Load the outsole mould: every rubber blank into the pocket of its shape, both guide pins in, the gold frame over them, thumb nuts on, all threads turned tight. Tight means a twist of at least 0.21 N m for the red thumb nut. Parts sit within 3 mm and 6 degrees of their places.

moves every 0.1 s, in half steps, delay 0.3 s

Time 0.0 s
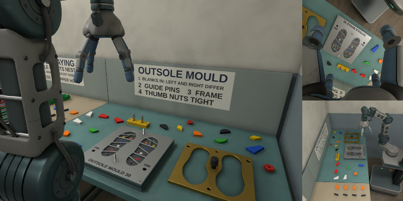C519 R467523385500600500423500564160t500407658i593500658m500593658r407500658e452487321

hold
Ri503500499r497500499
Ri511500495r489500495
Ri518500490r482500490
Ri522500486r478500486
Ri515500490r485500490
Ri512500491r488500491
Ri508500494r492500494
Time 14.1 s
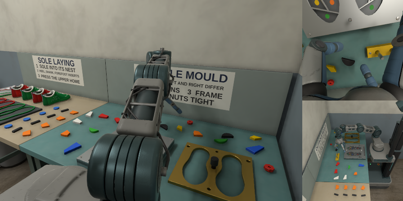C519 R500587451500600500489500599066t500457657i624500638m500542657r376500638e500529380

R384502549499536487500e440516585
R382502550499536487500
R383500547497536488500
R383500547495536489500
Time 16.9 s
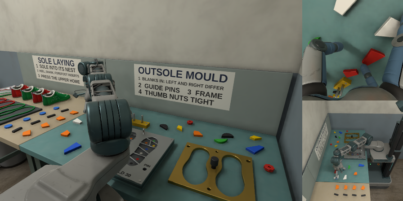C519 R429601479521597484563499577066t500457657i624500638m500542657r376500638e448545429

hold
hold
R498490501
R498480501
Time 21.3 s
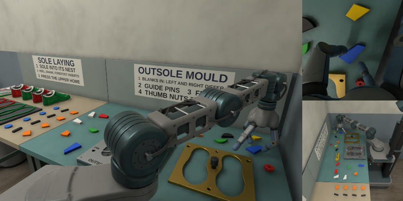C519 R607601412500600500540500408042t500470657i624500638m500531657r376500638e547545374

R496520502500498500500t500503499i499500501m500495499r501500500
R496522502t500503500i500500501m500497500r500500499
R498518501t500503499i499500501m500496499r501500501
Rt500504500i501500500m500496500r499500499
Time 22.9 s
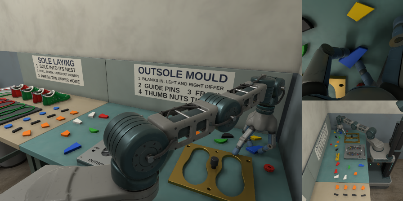C519 R606606413500600500541500409026t500478656i614500646m500522656r386500646e547549373

Rt500503499i497500502m500495498r506500504e491504515
Rt500504498i496500502m500493497r507500504e491504515
Rt500505498i495500503m500492497r507500504e491504515
Ri495500503m500491496r507500504e491506515
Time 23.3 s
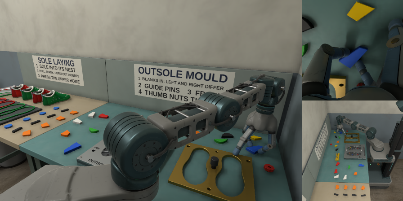C519 R606605413500600500541500409026t500477657i608500650m500522657r389500648e547549374

Rt500506497i494500503m500490495r507500504e490506516
Ri496500502r507500504e476508573
Ri497500501m500490496e473506581
Rt500506498i497500501r507500504e472494568
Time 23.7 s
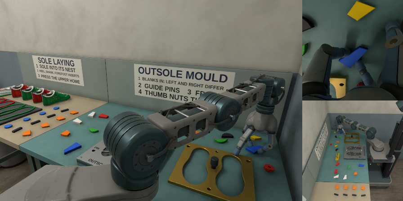C519 R606605412499600499541500409025t500478656i602500654m500522657r391500649e547549374

hold
Re488496517
Rr507500503
Re487506510
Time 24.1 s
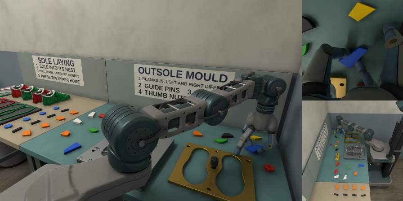C519 R606605412499600500541501409024t500478656i598500655m500522656r395500652e543550384

hold
Rr504500503
R505498502e491500500
R503478501e489478494
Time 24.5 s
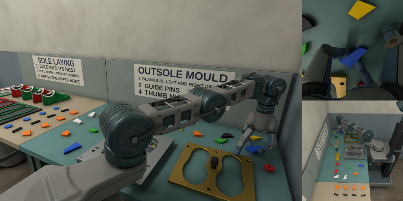C519 R606605412498600499541500409024t500478656i597500656m500522657r397500652e541548386

R490456502501492497500r507500503e479460498
R467436500501480497500t500503499m500494498r504500502e456432509
R440434499501468497500t500502500i503500499m500496499r500500499e427398514
R408454496501454497500t500503499i505500498m500495498r496500498e400390513
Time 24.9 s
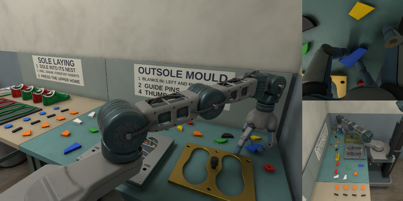C519 R606602412499600499541500409024t500478656i597500656m500522657r399500655e540545386

R390474491500444500500t500504498m500493497e383404510
R379490492498440501500t500505497i501500500m500492496r499500500e383418508
R375496491498436501500t500506498i498500501m500491496r502500501e384428503
R372500490498436501500t500506497i497500501m500489495e385440498
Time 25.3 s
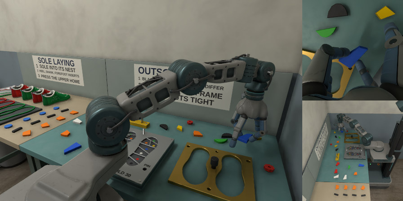C519 R591591412501600501565500424026t500478657i600500654m500522657r400500654e526527388

R372500490498436501500m500490495r503500501
R373500492498434501500t500507497i498500501m500489495r502500501
R375500491498434501500t500506498
R375500491498436501500
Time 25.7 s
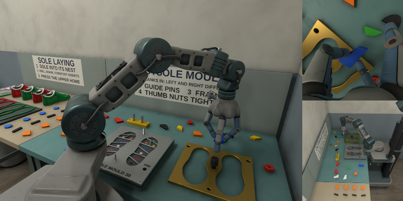C519 R564591410501600501592499462025t500478656i599500655m500522657r401500655e500511388

R373500492496436502500
R374498494497436503500
R376500493499436503500
R378500492498436501500
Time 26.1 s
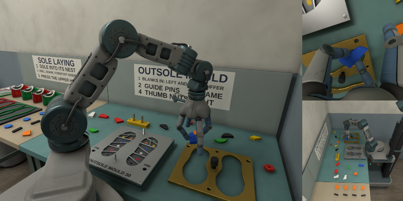C519 R537591408501600501600498509024t500478657i598500656m500521656r402500656e476500384

R380504493498438501500
R392514495498444501500
R413524494498454501500
R447530496499474503500
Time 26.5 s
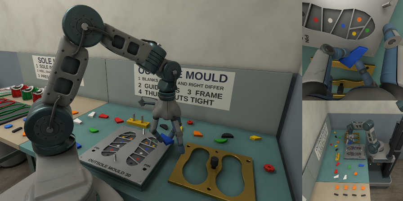C519 R510591407501600501584499555024t500478657i598500656m500521656r402500656e455493379

R479528498499490503500e500510500
R498518501t500505498m500492497r501500500
R500504500t500503499i501500499m500495498r499500500
Rt500502500i505500497m500497499r495500497
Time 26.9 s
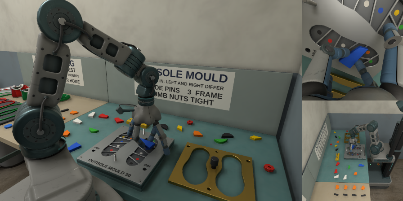C519 R495596406500600501566499575024t500478657i598500656m500521656r402500656e443490374

Rt500502499i507500496r492500496
R500500500i508500496r492500496
R500502500i506500497r494500497
R503504501i502500499m500497499r498500499
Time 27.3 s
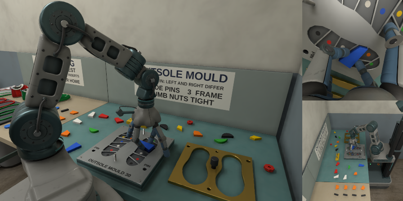C519 R495597406500600500565500576026t500477657i600500654m500522657r400500654e444492374

R503504501t500501500i498500501m500499500r502500501
Rt500499500i496500502m500501500r504500502
Rt500496500m500504500
Rt500496500r502500501
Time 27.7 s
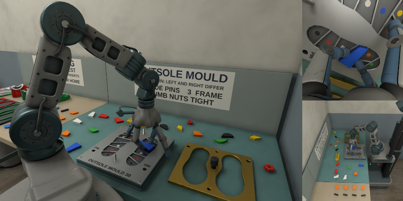C519 R495598406500600500565500576026t500477657i606500651m500522657r394500651e444492375

hold
Rm500502500
Rm500502500
hold
